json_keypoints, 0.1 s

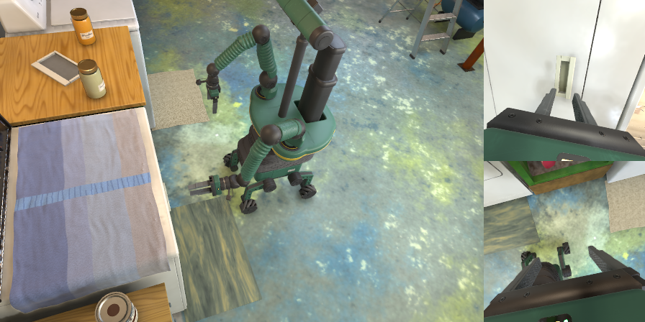R 390 -222 667, 0 0 -100, 0 -100 0, 110. L 646 333 675, 99 -10 -12, 11 -12 99, 40. Base. Camera 802 1165 2112, -26 -53 -81, -95 31 10
{"right": {"points": [390.2, -222.4, 786.9, 390.3, -157.4, 666.9, 390.3, -287.4, 666.9]}, "left": {"points": [527.2, 344.7, 689.7, 649.1, 329.5, 704.4, 642.4, 336.8, 645.4]}, "base": [0.0, 0.0, 0.000]}

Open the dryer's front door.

{"right": {"points": [390.2, -222.8, 786.7, 390.3, -157.7, 666.7, 390.3, -287.7, 666.6]}, "left": {"points": [553.9, 348.9, 681.7, 674.9, 345.0, 707.1, 672.7, 346.9, 647.4]}, "base": [0.0, 0.2, 0.000]}
